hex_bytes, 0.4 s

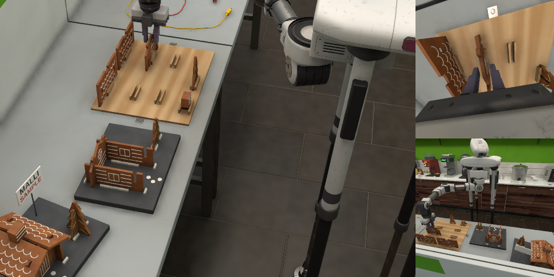R -151 1300 1841, 0 100 0, 98 0 -22, 24. Base. Camera 1383, 2 69 73, 100 -3 0

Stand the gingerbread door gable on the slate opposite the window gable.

800800800800800800F12800800800
